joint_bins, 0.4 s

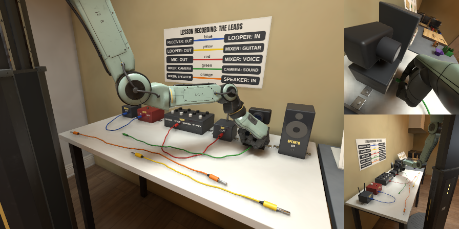R joints -8 13 76 -19 -59 64, 679 49 23, 14 26 -96, 71 -70 -9, 0, tips 22 45 128, 25 68 131, 8 54 76, -14 52 67. Torso joints 742. Base. Camera 217 -553 375, 19 94 -30, 98 -20 -1

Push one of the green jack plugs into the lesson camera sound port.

123 129 126 115 122 154 0 129 132 125 129 123 124 128 128 128 128 128 128 128 128 128 128
